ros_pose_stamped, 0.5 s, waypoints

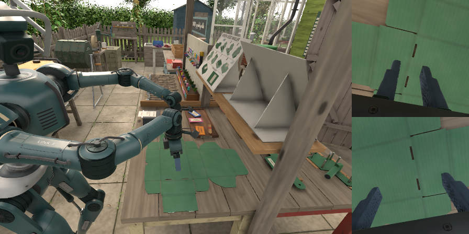R 591 -64 109, 14 0 -99, 1 -100 1, 90. L 618 149 91, 14 -1 -99, 1 -100 1, 30. Base. Camera 498 -664 648, 11 87 -48, 99 -10 5
right_pose: {position: {x: 0.5906, y: -0.0639, z: 0.1091}, orientation: {x: 0.998, y: 0.006, z: 0.070, w: 0.003}}
right_gripper: {position: 0.0905}
left_pose: {position: {x: 0.6180, y: 0.1492, z: 0.0913}, orientation: {x: 0.998, y: 0.003, z: 0.069, w: 0.005}}
left_gripper: {position: 0.0305}
base: {forward: 0.0000, left: 0.0000, turn_left: 0.000}

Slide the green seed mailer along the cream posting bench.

right_pose: {position: {x: 0.6117, y: -0.0604, z: 0.0228}, orientation: {x: 0.998, y: 0.002, z: 0.070, w: 0.003}}
right_gripper: {position: 0.0800}
left_pose: {position: {x: 0.6179, y: 0.1569, z: 0.0152}, orientation: {x: 0.998, y: -0.001, z: 0.069, w: 0.005}}
base: {forward: -0.0001, left: 0.0002, turn_left: 0.000}
